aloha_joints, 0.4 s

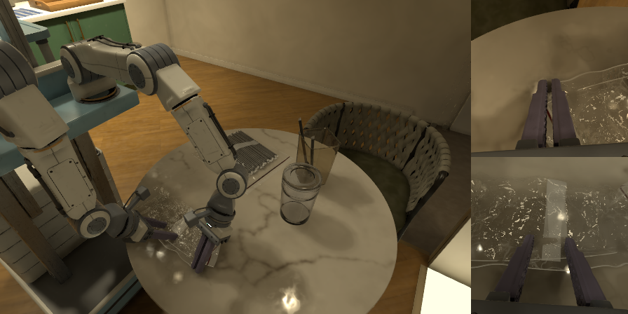R joints -14 60 116 112 37 5, 659 50 766, 13 60 -79, 98 -21 1, 42. L joints -5 73 66 39 52 56, 794 18 766, -10 -49 -87, -98 20 0, 6. Torso joints 713. Camera 1072 -223 1411, -43 63 -64, 83 56 0
[-0.089, 1.279, 1.154, 0.685, 0.905, 0.969, 0.07, -0.249, 1.052, 2.023, 1.953, 0.639, 0.092, 0.52, 0.713]

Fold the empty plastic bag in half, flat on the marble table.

[-0.073, 1.262, 1.103, 0.649, 0.961, 1.010, 0.10, -0.250, 1.055, 2.022, 1.954, 0.637, 0.091, 0.52, 0.713]
